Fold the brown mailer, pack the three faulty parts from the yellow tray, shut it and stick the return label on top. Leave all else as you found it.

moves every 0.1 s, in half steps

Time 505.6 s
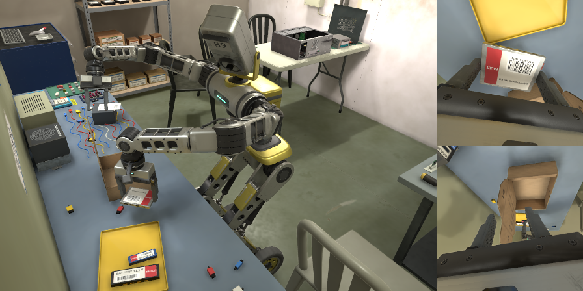C533 R385641533507582443589521541053e423614620 L438675452500600499404500528099e509610436

L477488618501568498500
L460498617502558501500
L444506613502552501500e426504559
Re502492501 L435510608500548500500e421508572
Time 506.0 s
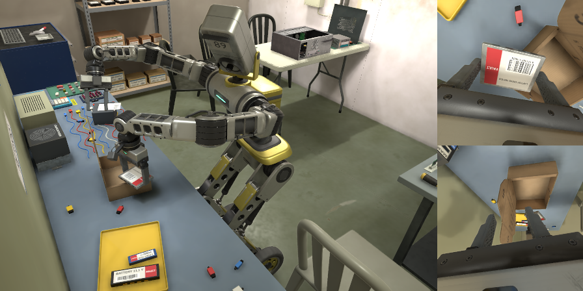C533 R385641533507582443589521541053e423614620 L429675476500600500425500566099e496609445

L432508609500546500500e420516581
L433510607500544500500e428520588
L435510604502544501500e434522594
L448508585502536501500
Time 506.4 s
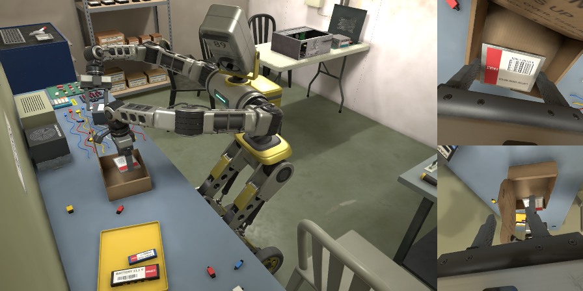C533 R385641533507582443589521541053e424612620 L415677499501600500450500587099e480613464

L461504561501526503500
L479502529499514502500
L492500509
hold
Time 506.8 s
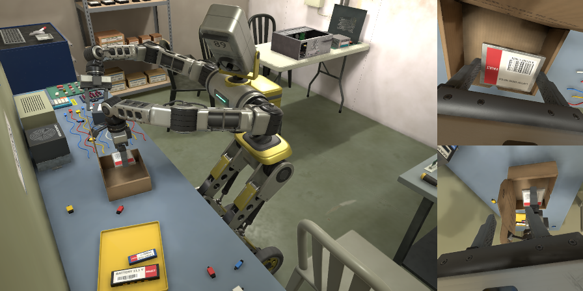C533 R385641533507582443589521541053e424612620 L411678505500600500458501591099e475616473

hold
hold
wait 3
L501532498
L501564498
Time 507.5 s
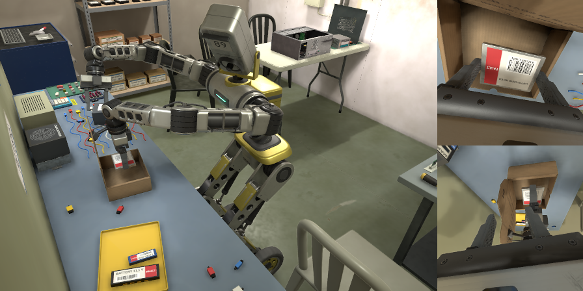C533 R385641533507582443589521541053e424612620 L411682504500600500458501591099e475617473

L500582500
L499576502
L500556500
L501536498500500500511
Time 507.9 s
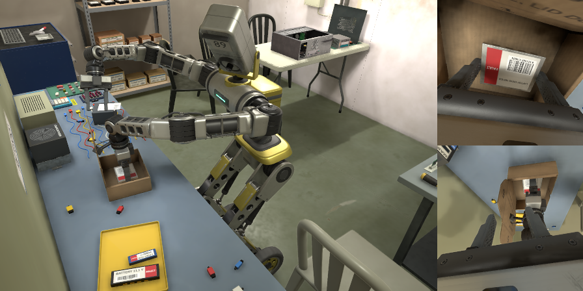C533 R385641533507582443589521541053e424612620 L411696504500600500458501591099e474625473

L500516500
hold
hold
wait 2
L503450502
